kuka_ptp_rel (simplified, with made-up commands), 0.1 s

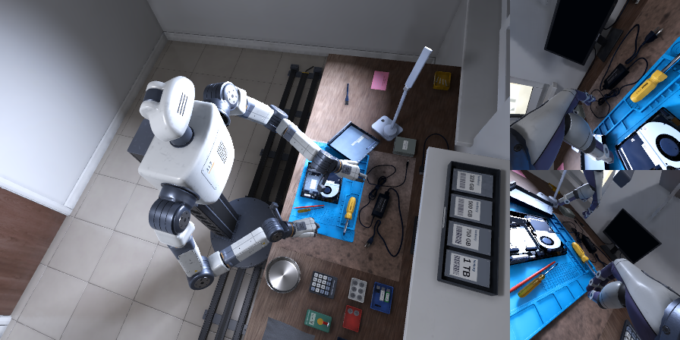R joints 2 23 -44 108 -1 -45 25, 445 -28 846, 22 13 -97, 85 47 25, 0, tips 15 43 124, 24 51 125, 6 51 125, -10 41 60, -22 40 55. L joints 20 25 -36 102 -4 -82 27, 551 224 901, 0 37 -93, -100 5 2, 96, tips 15 11 123, 24 -106 124, 6 -106 126, -10 -40 67, -22 -39 61. Torso joints 826. Base. Camera 551 -374 2179, -28 37 -89, 94 30 -18

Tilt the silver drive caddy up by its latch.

R: PTP_REL {A1 -0.03, A2 -0.03, A3 -0.01, A4 0.03, A5 -0.07, A6 -0.04, A7 0.01}
L: PTP_REL {A1 -0.64, A2 0.98, A3 0.34, A4 0.88, A5 1.35, A6 1.00, A7 -0.73}
L: GRIP(78.0)
L: SET_thumb({thumb_x 0.0, thumb_y -8.2, thumb_z 0.5})
L: SET_index({index_x 0.0, index_y 6.0, index_z 0.4})
L: SET_middle({middle_x -0.1, middle_y 6.2, middle_z 0.0})
L: SET_ring({ring_x 0.3, ring_y 0.4, ring_z -0.9})
L: SET_little({little_x 0.8, little_y -0.1, little_z -0.9})
